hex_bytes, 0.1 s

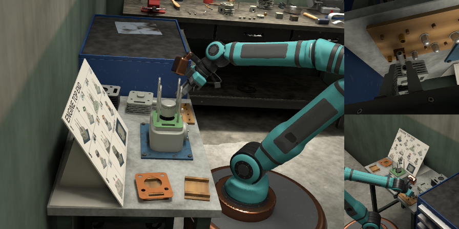R 87 662 1490, -61 79 -7, 12 0 -99, 17. Camera 728, 4 45 89, 100 -9 0

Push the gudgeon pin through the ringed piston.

81980186981C800820D76
